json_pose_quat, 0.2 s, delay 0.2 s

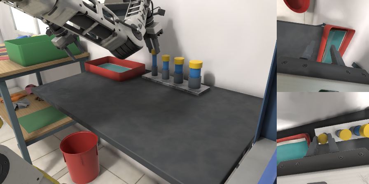R 626 -252 130, 35 -13 -93, -33 -94 1, 27. L 549 111 105, 44 -15 -88, 83 -29 47, 45. Base. Camera -212 -583 335, 82 41 -41, 43 -90 -4
{"right": {"position": [0.626, -0.252, 0.130], "rotation": [0.034, 0.968, -0.163, 0.186], "gripper": 0.027}, "left": {"position": [0.549, 0.111, 0.105], "rotation": [0.197, 0.790, 0.563, 0.141], "gripper": 0.045}, "base": [0.000, 0.000, 0.000]}

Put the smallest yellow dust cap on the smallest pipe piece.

{"right": {"position": [0.625, -0.252, 0.119], "gripper": 0.019}, "left": {"position": [0.549, 0.111, 0.106]}}
